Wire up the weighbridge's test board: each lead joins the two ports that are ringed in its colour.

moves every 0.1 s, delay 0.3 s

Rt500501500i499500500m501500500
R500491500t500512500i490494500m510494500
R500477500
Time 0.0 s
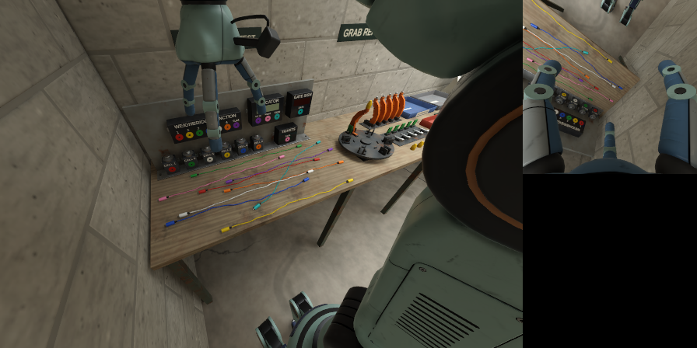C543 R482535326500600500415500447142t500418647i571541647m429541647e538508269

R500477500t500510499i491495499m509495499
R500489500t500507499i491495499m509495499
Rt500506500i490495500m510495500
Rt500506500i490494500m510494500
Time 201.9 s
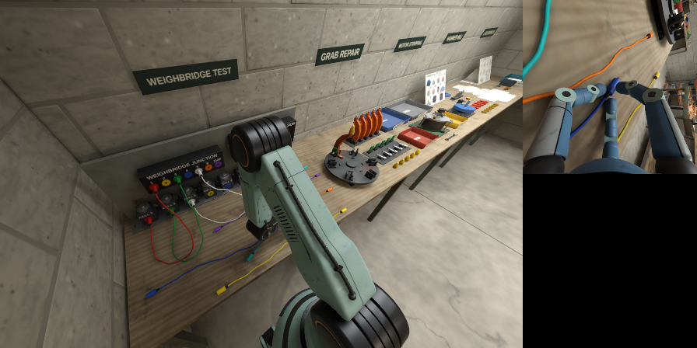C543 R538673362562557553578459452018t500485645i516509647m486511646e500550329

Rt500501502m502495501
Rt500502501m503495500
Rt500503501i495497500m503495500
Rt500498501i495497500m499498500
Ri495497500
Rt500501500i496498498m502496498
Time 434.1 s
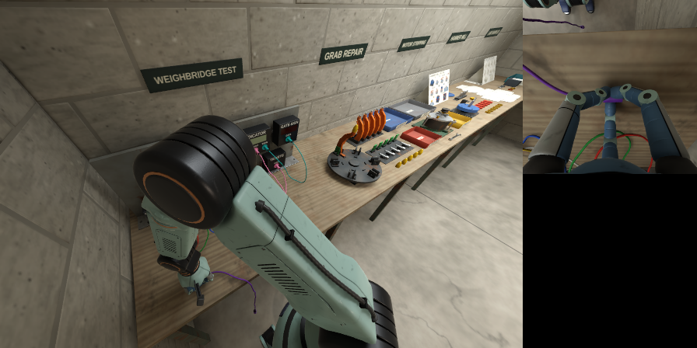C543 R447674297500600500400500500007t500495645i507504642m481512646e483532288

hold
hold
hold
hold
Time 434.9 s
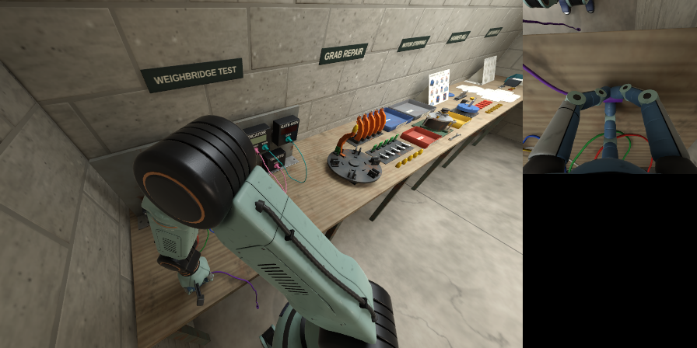C543 R447674297500600500400500500007t500495645i507504642m481512646e483532288

hold
hold
hold
hold
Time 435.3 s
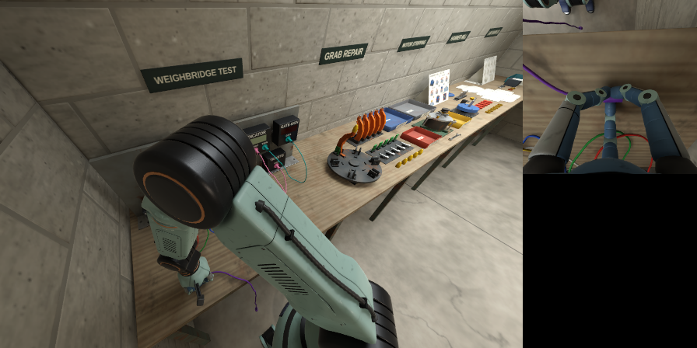C543 R447674297500600500400500500007t500495645i507504642m481512646e483532288

hold
hold
hold
hold
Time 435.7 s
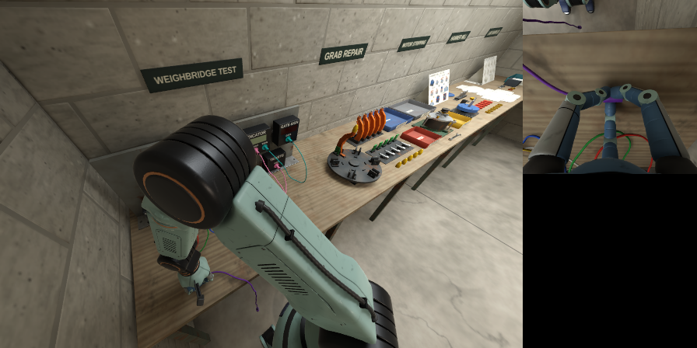C543 R447674297500600500400500500007t500495645i507504642m481512646e483532288

hold
hold
Rm514489492
R500499501
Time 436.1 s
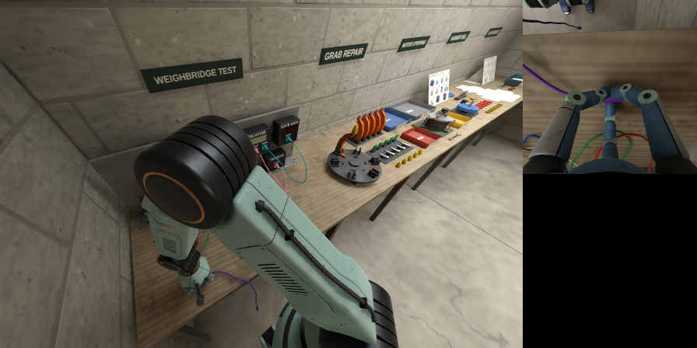C543 R447674297500600500400500500007t500495645i507504642m481512646e483532288

R502495504500501500500
R505490507500503501500
R508486510499505501500
R511483513499507501500
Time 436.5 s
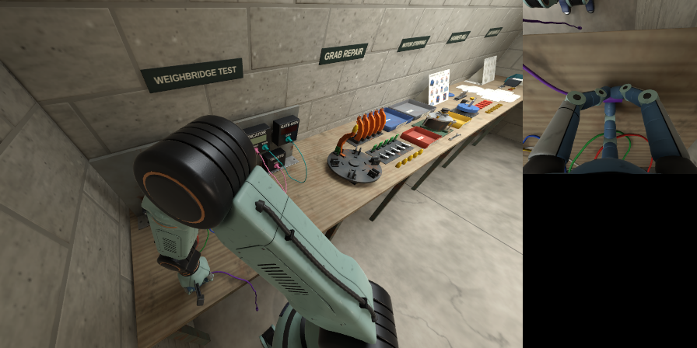C543 R447674297500600500400500500007t500495645i507504642m481512646e483532288

R513480515500508501500
R515477516500508502500
R518474517500509502500
R520472519500512502500
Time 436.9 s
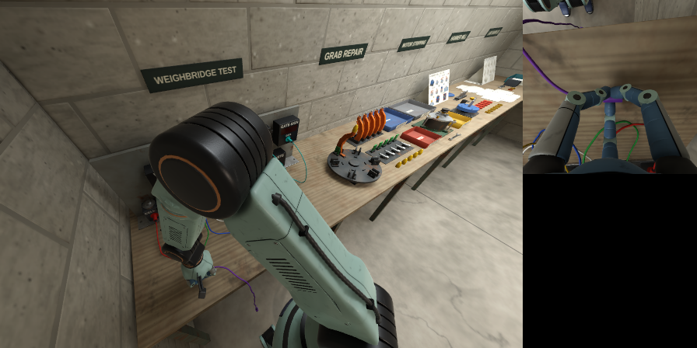C543 R451668301499600499400499507007t500495645i507504642m481512646e489528289

R522473522500514502500
R524474525500516502500
R525477527501517502500
R525479529502518502500
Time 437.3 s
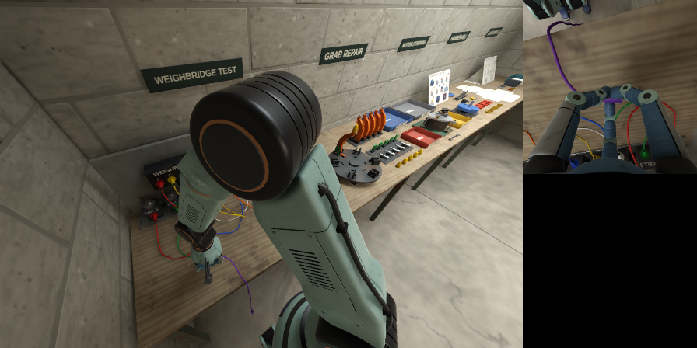C543 R458657308495600500403495522007t500495645i507504642m481511646e502520289

R526481530502519502500
R526483530502519501500
R527485530502519501500
R527486529503519501500
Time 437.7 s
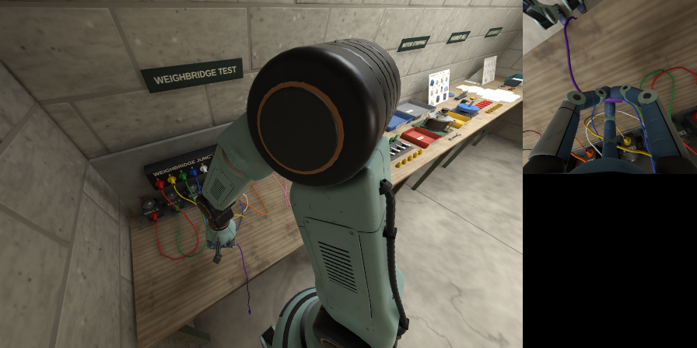C543 R468647320491600503411491546007t500495645i507504642m481511646e515514288

R529485528503519501500
R530484526503519501500
R531485524503519501500
R532485523503519501500
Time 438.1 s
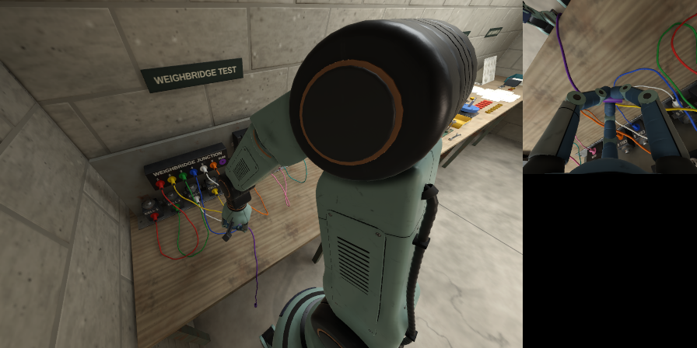C543 R481639335490599509431487571007t500495645i507504642m481511646e525511285

R533485521503519502500
R534484519503519502500
R535484517503519501500
R535484515503519501500
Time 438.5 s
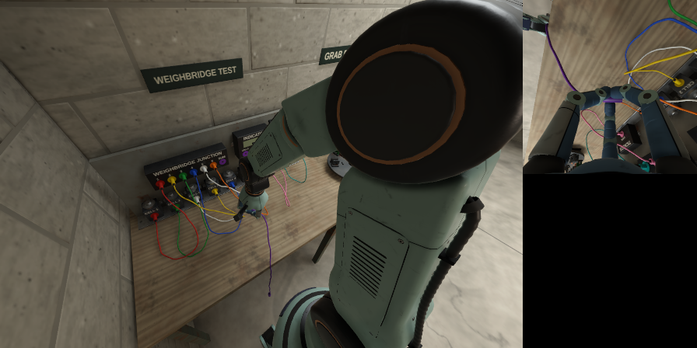C543 R493634344491599514451483586007t500495645i507504642m481511646e530510282

R537484514503519501500
R537484512504519501500
R538484511504519501500
R538483510504519501500
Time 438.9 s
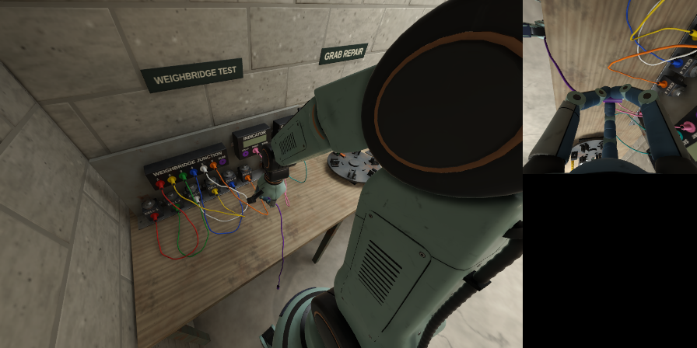C543 R508627352493598521478478595007t500495645i507504642m481511646e535508277

R539482511504519501500
R541480513505519501500
R543478514505519500500
R545476514505519500500
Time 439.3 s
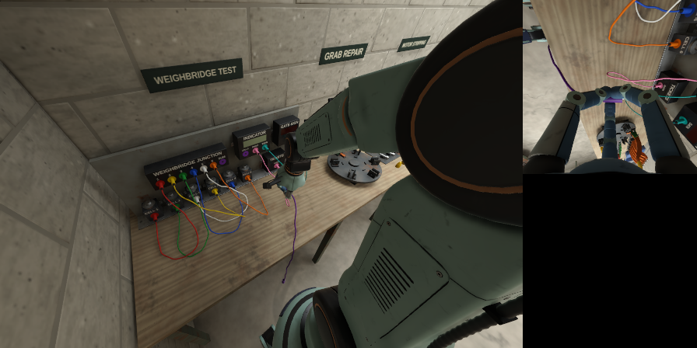C543 R527618358498596528510472596007t500495645i507504642m481511646e538507270

R546475515506518500500
R546475515506516499500
R548473514506516499500
R547473511506516499500
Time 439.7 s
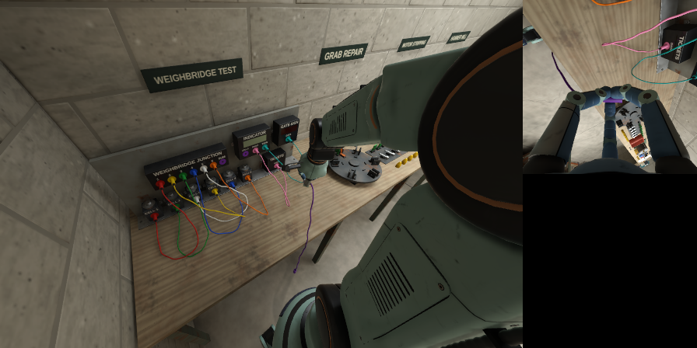C543 R543610363504594534533467588007t500495645i507504642m481511646e538507267

R548472508507516498500
R548472505507515498500
R548472502506514498500
R547472500506514498500
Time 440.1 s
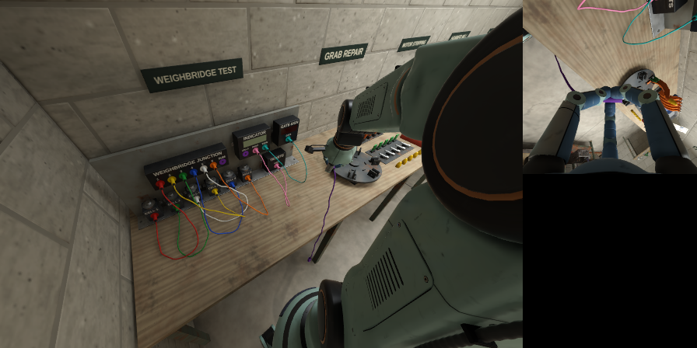C543 R567597369514590541555459572007t500495645i507504642m481511646e537506266

R547471497506515497500
R547470494506515497500
R544469492506513497500
R543466491506512497500
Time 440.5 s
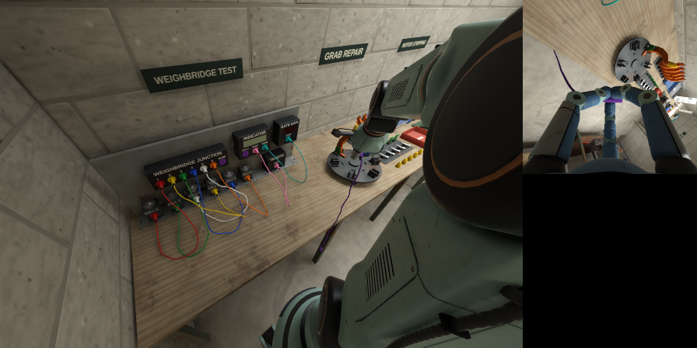C543 R588585370525586545568451555007t500495645i507504642m481511646e537507266

R539462492506512497500
R535459493505510497500
R530456494505508496500
R526451496506507495500
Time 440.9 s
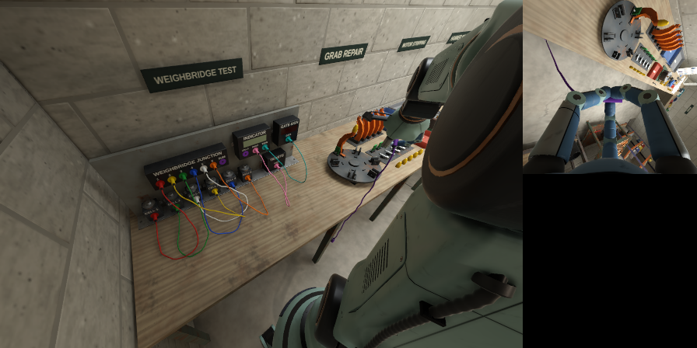C543 R607570367537580547575445536007t500495645i507504642m481511646e536507266

R520448497505505495500
R515447498505504495500
R512447497505504495500
R509446495505503495500
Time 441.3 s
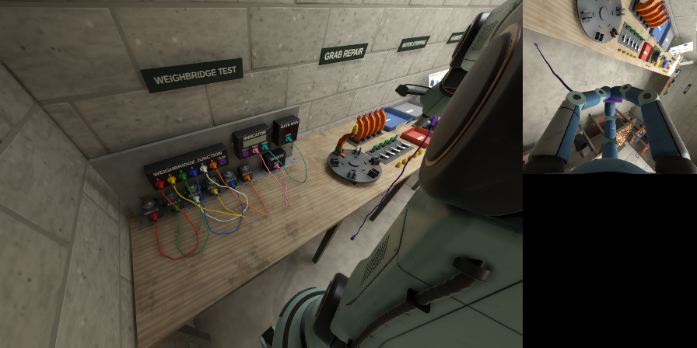C543 R620550365546574548576439522007t500495645i507504642m481511646e536507267

R507445493505502495500
R504446493505502495500
R496448502505500495500
R487453513505497496500
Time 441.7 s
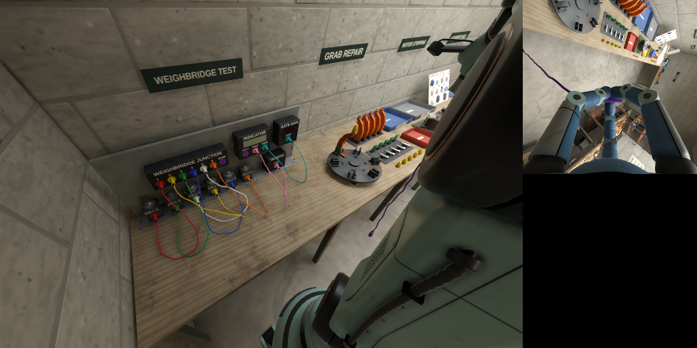C543 R625529364553568551573433515007t500495645i507504642m481511646e537507267

R477465526505493497500
R469478536504490498500
R465490540503489499500
R463498541502488500500
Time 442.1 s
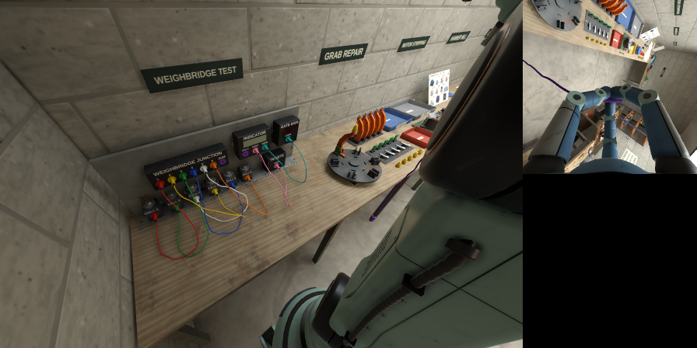C543 R623507365556561556568428510007t500495645i507504642m481511646e538507269

R463505538501488501500
R465511535500489501500
R468518531499490501500
R471523526498491501500
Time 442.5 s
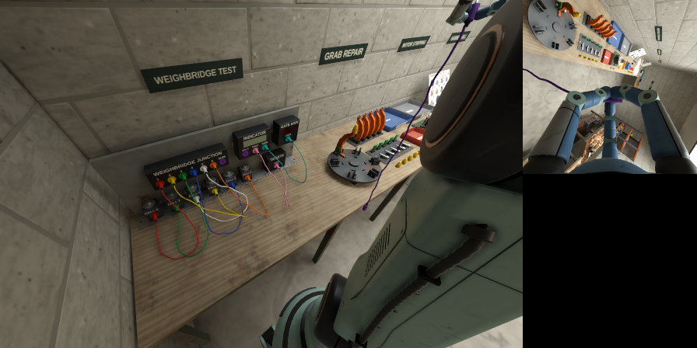C543 R607501383547558567565426519007t500495645i507504642m481511646e541507274

R477527520497492501500
R483529514496493501500
R489529509496495501500
R493528506496497501500
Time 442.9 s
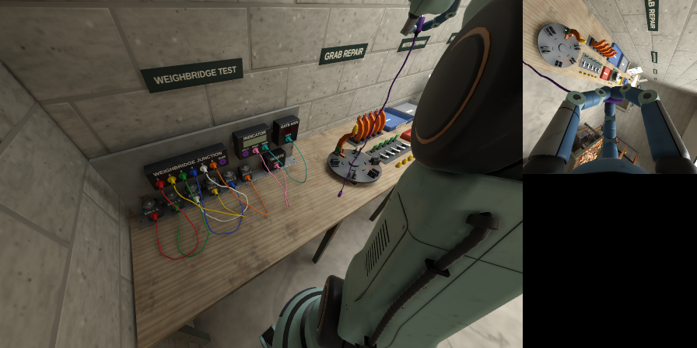C543 R593509396536560572562427529007t500495645i507504642m481511646e541508277

R495524503497498501500
R495521501497498501500
R496516501497498500500
R498513501
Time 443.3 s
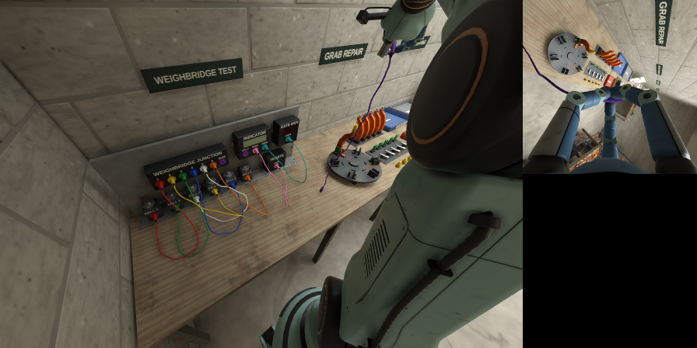C543 R588522400531564570561430537007t500495645i507504642m481511646e541508277

R499508500499499500500
hold
R500500500499500501500
hold
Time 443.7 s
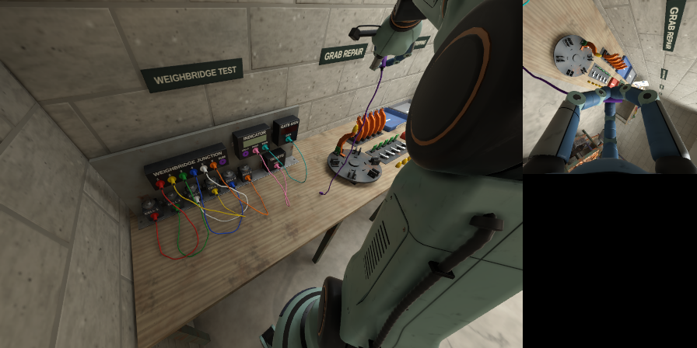C543 R587529400530566569560431540007t500495645i507504642m481511646e541507276

hold
hold
hold
hold
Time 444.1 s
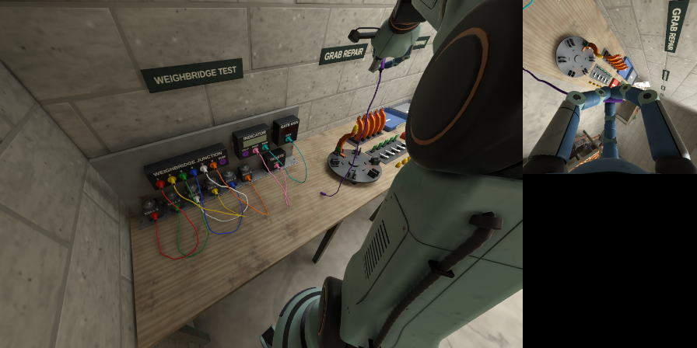C543 R587529400529567568561432541007t500495645i507504642m481511646e541508277

hold
hold
hold
hold
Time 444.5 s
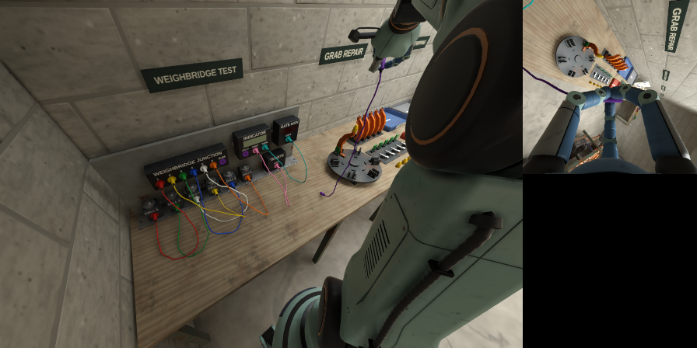C543 R587529400529567568561432541007t500495645i507504642m481511646e541508277

hold
R497501499499498498500
R494501497498496497500
R491501496496494497500
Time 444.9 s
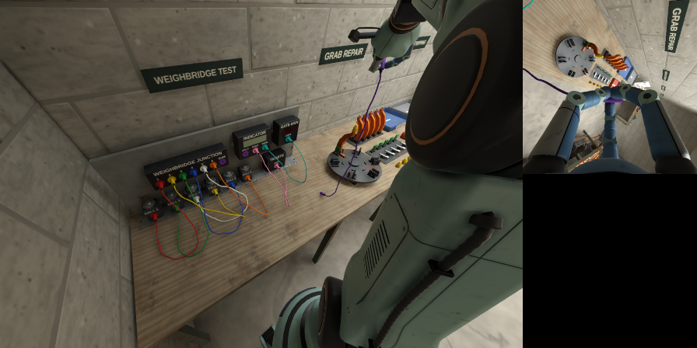C543 R587529400529567568561432541007t500495645i507504642m481511646e541508277

R489502496495493496500
R488503496495492495500
R486503495494491495500
R484503493494489494500
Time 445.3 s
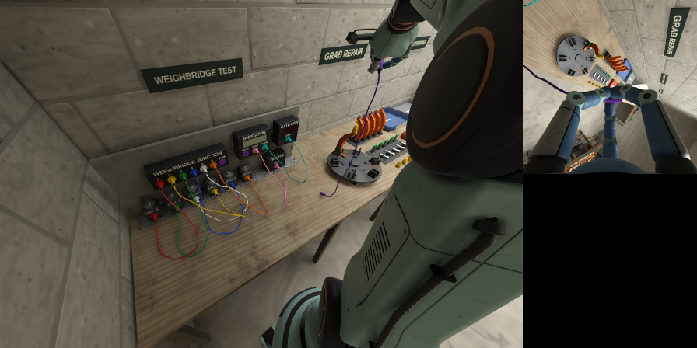C543 R584529399528568567556431546007t500495645i507504642m481511646e541507276

R483503492493488493500
R482503491493488493500
R483503491493487493500
R483503491493487493500
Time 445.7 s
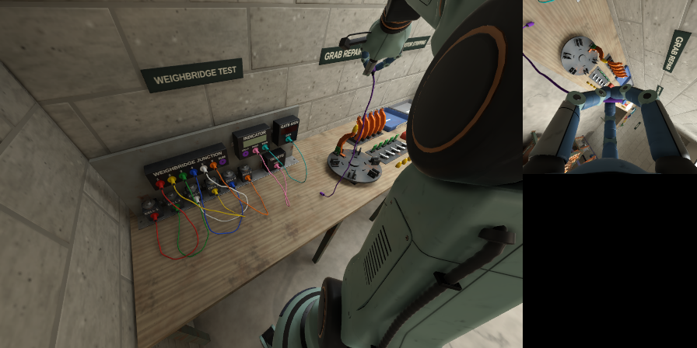C543 R578531396524572565543432559007t500495645i507504642m481511646e540507274

R482503491492487493500
R482503490493486494500
R482503490493486494500
R483505489493486493500
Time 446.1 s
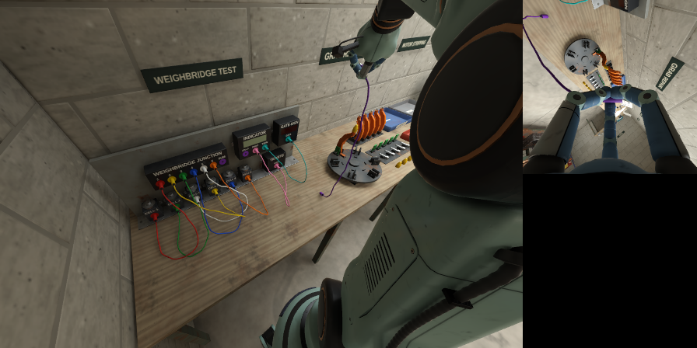C543 R570532392520576561520435574007t500495645i507504642m481511646e539507271

R482506489494486493500
R481507489495486494500
R480508489495486495500
R479510488495485495500
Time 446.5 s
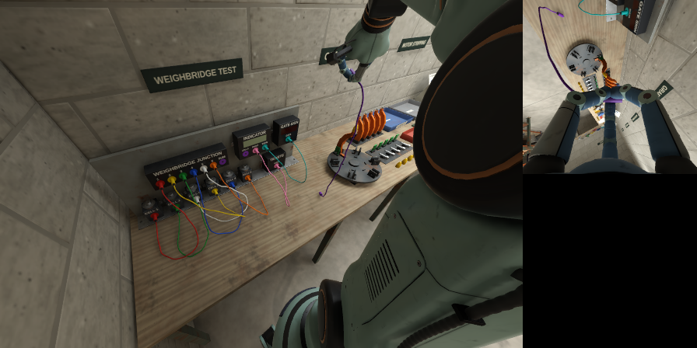C543 R563534388516580557501442581007t500495645i507504642m481511646e538507269

R479511488495485494500
R479511488496485494500
R479511487496485495500
R480512486496485495500
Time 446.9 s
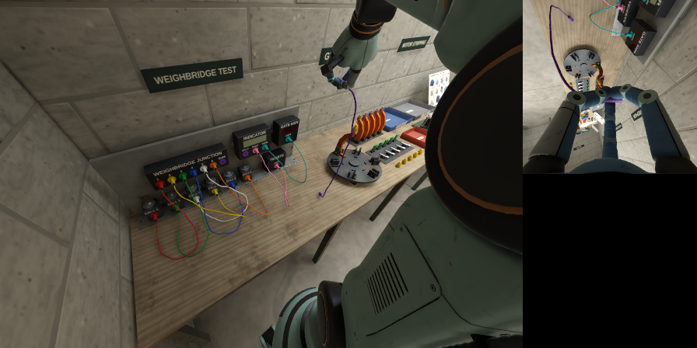C543 R554537383511583555478449583007t500495645i507504642m481511646e537506264

R480512486496485495500
R479514485495485495500
R478516485495485495500
R476519485495485495500
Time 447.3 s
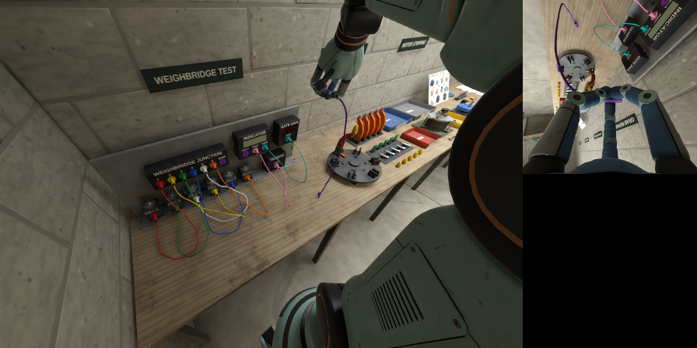C543 R545543377507585552455456578007t500495645i507504642m481511646e538506259

R476520484495485496500
R474522482495484497500
R474523481495484497500
R473525481494485497500
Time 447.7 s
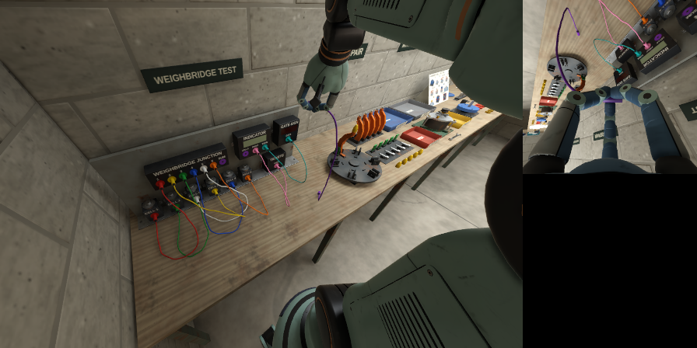C543 R535550371503588547436466568007t500495645i507504642m481511646e539507255

R472527481494485497500
R472529481494485497500
R472530480494485498500
R472532479493487498500
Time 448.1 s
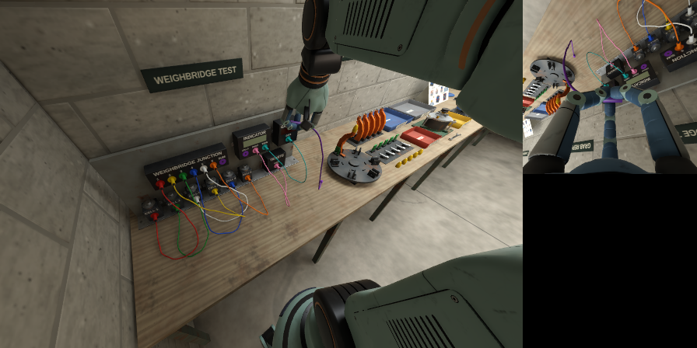C543 R523560362498592540420474554007t500495645i507504642m481511646e541507251

R472532479493488498500
R472532479494488498500
R473532479494488499500
R474533479494490499500
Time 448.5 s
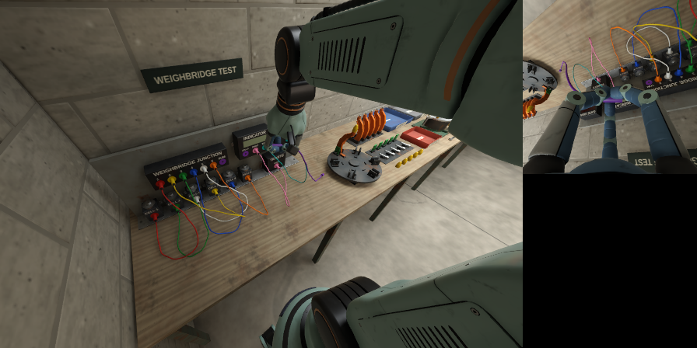C543 R510575352494595530408483536007t500495645i507504642m481511646e545507253

R473534479494491499500
R472534480495492499500
R473534480495492499500
R474534480495493499500
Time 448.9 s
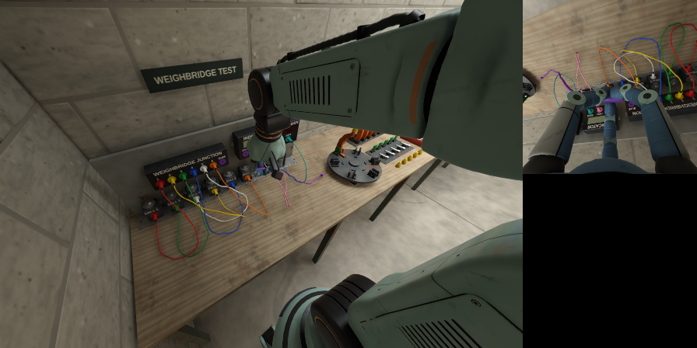C543 R500587344493597521403488523007t500495645i507504642m481511646e545506256

R475534479496494499500
R475534478496495499500
R476534477496495499500
R475535479496496499500
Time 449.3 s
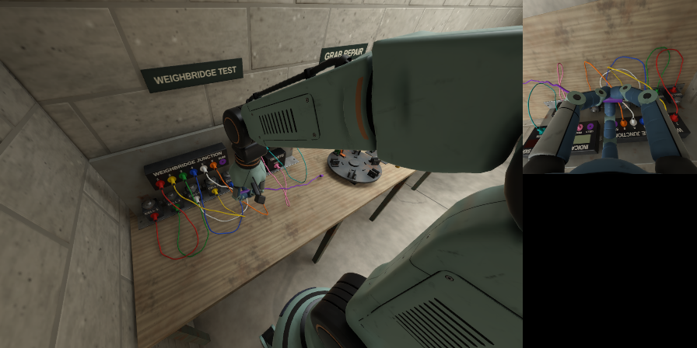C543 R486604333493599513401492511007t500495645i507504642m481511646e541506265

R475536480496497499500
R475536481497497499500
R476536480497498499500
R477537479497498498500
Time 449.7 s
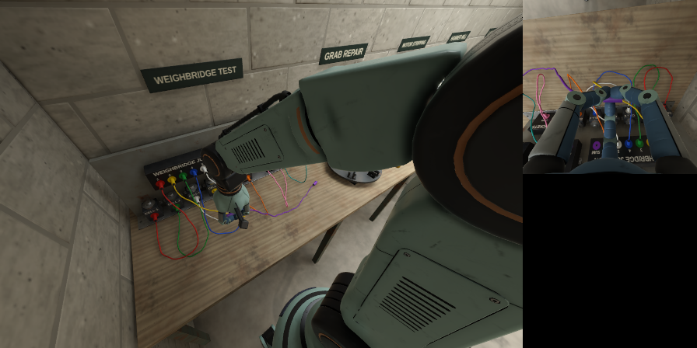C543 R477617325495600508400494506007t500495645i507504642m481511646e535507272

R479536478498498498500
R480537478498498499500
R480537478498499500500
R480537479498500500500
